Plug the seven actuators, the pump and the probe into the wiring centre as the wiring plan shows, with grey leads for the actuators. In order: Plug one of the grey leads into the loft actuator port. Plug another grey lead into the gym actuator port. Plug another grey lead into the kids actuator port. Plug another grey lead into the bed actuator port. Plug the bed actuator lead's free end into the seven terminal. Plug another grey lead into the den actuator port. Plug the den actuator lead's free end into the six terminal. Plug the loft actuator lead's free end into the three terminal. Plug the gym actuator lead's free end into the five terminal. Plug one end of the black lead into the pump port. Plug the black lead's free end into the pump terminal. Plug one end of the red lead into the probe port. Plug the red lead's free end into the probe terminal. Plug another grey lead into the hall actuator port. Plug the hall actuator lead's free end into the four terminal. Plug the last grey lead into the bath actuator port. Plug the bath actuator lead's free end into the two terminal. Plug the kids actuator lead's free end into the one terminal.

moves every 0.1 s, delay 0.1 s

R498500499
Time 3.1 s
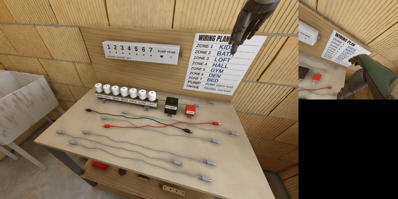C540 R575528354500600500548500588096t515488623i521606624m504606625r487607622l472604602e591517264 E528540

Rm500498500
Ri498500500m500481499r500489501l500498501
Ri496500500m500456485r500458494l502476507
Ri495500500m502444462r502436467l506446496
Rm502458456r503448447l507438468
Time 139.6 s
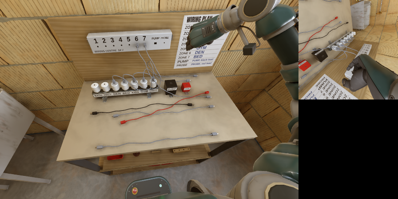C552 R551561369511568572404526490016t515525624i515569626m507543574r490540566l479539560e612561286 E491552

hold
hold
R501506503500505501500
R503513507500510502500
R505520511500515503500
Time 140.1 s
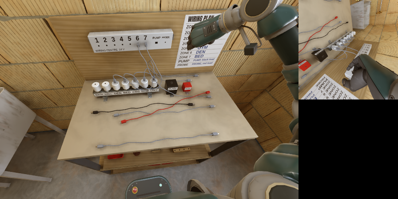C552 R552564371515569571403524497016t515525624i515569626m507543574r490540566l479539560e612562285 E491552

R506522513500517504500
R506524514499518504500
R506524514499518504500
R505524514500518504500
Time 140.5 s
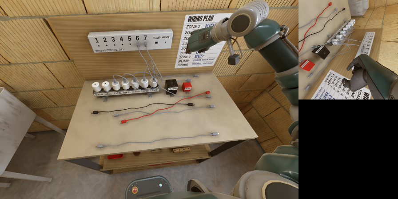C552 R555573376526571566404519518016t515525624i515569626m507543574r490540566l479539560e612565285 E491552

R506524514500519504500
R506524514500519504500
R506524515500518504500
R506524515500518503500
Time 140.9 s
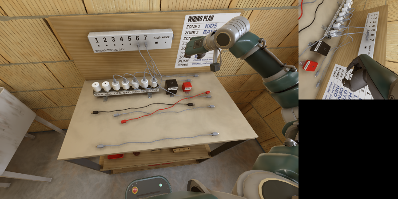C552 R559583383538573557411514543016t515525624i515569626m507543574r490540566l479539560e610569287 E491552

R507524515500518503500
R506524515499518504500
R506524515499519504500
R507524514500519504500
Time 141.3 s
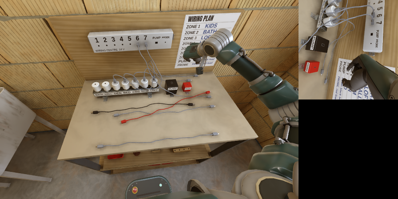C552 R562594389547576544424510565016t515525624i515569626m507543574r490540566l479539560e605574291 E491552

R507524514500518503500
R507523515500518503500
R507524515500518504500
R507524515500518504500
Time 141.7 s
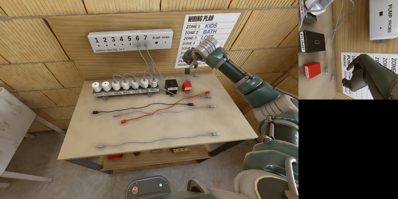C552 R566604395553579530444506583016t515525624i515569626m507543574r490540566l479539560e599579296 E491552

R507524515500518504500
R507524515499519503500
R507524515499519503500
R507525515500518504500e479506514
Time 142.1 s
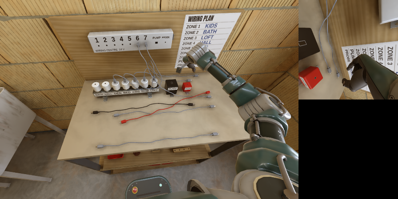C552 R570615402554583514468505595016t515525624i515569626m507543574r490540566l479539560e591583302 E491552

R507527513500517504500
R506532509500513502500
R503537505500508501500
R501535501
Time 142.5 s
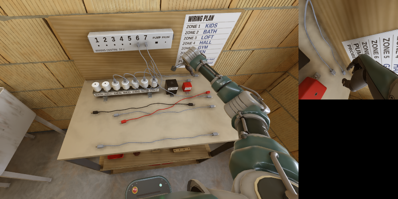C552 R573630407552585501490505599016t515525624i515569626m507543574r490540566l479539560e583587305 E491552

R501527498501501500500
R500516497
hold
R498499499
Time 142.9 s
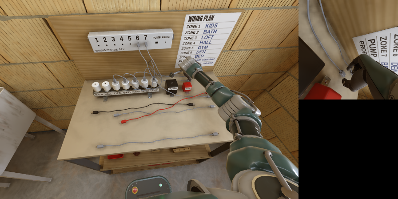C552 R573638406552585501491504599016t515525624i515569626m507543574r490540566l479539560e582590305 E491552

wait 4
R499499499
hold
hold
R499505500495501498500t500504501i500494500
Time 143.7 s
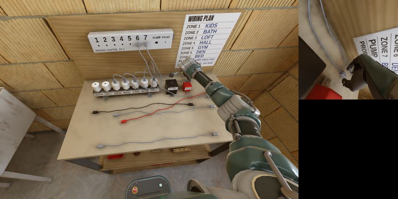C552 R573638407552585501491504599016t515525624i515569626m507543574r490540566l479539560e582590305 E491552

R498510501491502497500
R497510501492502497500t500505500i500494500
R498506500t500506500i501494500
R500503498499500499500t500506500i501494500
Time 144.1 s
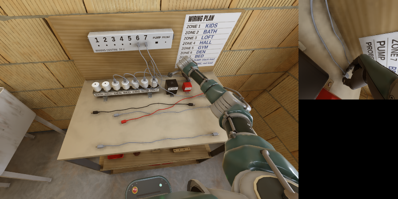C552 R573641407555583492493513599007t515531625i515562626m507543574r490540566l479539560e575589309 E491552

Ri501494500
Rt500506499i501492499
Rt500502499i501494499
Rt500508498i501491497m500500499r500500499l500500499
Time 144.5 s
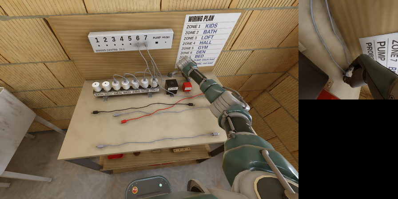C552 R573641408555583493493513599003t515534625i515560627m507543574r490540566l479539560e575589309 E491552

Rt501514495i503485494m500500497r500500497l501500497
R500501497t502518494i504481493
R500489499i503483493m500500497r500500497l501501497
R499475501t502515495m500500497r500500497l501500497
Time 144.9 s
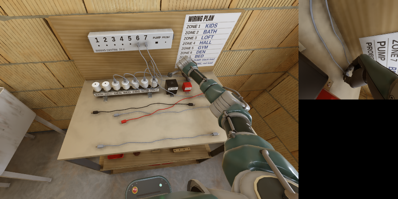C552 R573640407555583492493514599001t515535624i517559626m507543571r490540563l479539557e575589309 E491552

R496459501501498501500t502513496i501485495m500500497
R490452498501496501500t501508498i501491497m500500497r500500497l500500498
R482451492501491502500t501507498i501492498m500500497r500500497l500500498e515485498
R474455485502487503500m500500497r500501498l500501498
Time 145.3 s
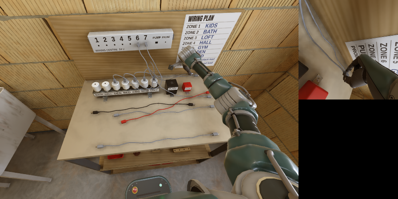C552 R569623407554584497486513598002t515535625i516559626m507544568r490540560l479539554e579583309 E491552

R469459480503485503500
R467461478503483504500t502509497i502489496m500501498r499501499l500501499
R465463478502482504500t502511497i502488496m500501498r499501498l500501499
R464463479503483504500t502512496i502487495m500501498
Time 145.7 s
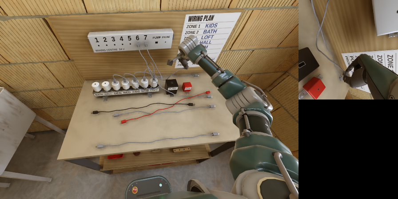C552 R556606400549586513463507593002t516534624i516558626m507544565r490541558l479541552e587581306 E491552

R463464480503483504500t501514495i502486495m500501498r500501499l500501499
R463464482503482505500t502516495i503485495r500501499
R461465484502482505500
R460466485503483504500t502515495r500501499e497491505
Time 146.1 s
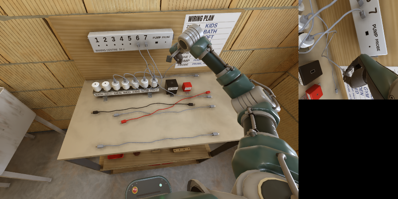C552 R538590393537588529438500579002t516535624i517559626m507545563r490542556l478542551e588578306 E491552

R459467486503483504500t501512496i501486495r500501499e494490507
R459467487503482504500t501507498i500490497
R458468488503482504500t501506498i500492497r500501500
R457469489503483504500m500499501r500500501l500500501
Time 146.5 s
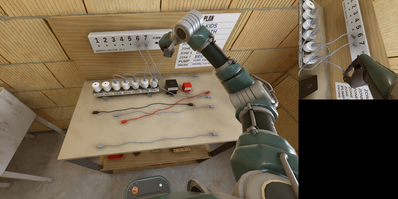C552 R522579389525588540422494563003t515535624i516559626m507545563r490543556l478542551e585575309 E491552

R457470490503483505500m500499502
R456470491503483505500r500499501
R456472491503482504500
R455473491503482504500
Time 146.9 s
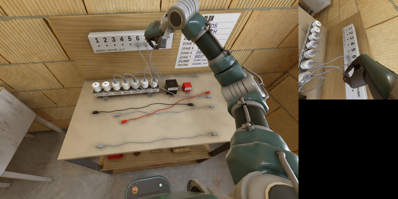C552 R501565385506587548409486538002t515534624i516559626m507544565r490542557l478542552e577571315 E491552

R454476491503482504500t502508498
R452479491503482504500t502507498
R450484491503482505500
R450489492503483505500
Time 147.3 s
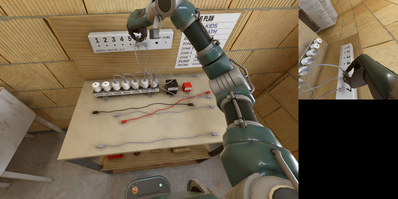C552 R483558382490585551403480516002t516534624i516559626m507544565r490542557l478542552e565569320 E491552

R451495495503484504500
R454501500503485504500
R463508509502489503500t500508498i501492498
R475513518501493502500t500510497i501490497m500500499
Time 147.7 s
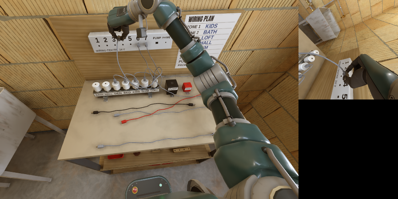C552 R465558383476583550403475495002t516534624i516559626m507544565r490542557l478542552e553569322 E491552

R486514522t501511497i502489496r500501499l501500499
R492513520t501512497i502487496
R496508511t501511497i502489496m500501499l500500499
R498502503t501507498i501493498
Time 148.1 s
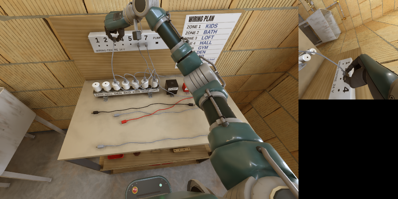C552 R461563391474583550404474492002t516535624i516559626m507545564r490543557l478542551e547569323 E491552

Ri501492498l500500501
R499499498m500499501r500500501
hold
hold
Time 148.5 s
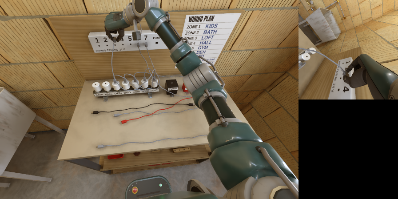C552 R460563392474582550404474492002t516534624i516559626m507544564r490543557l478542552e546569323 E491552

hold
R498500498
hold
hold
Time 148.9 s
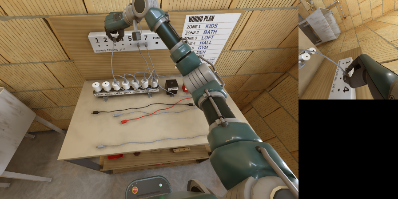C552 R460563392474582550404474492002t516534624i516559626m507544564r490543557l478542552e546569323 E491552

hold
hold
hold
R497511500500498500500
R495521502500496500500
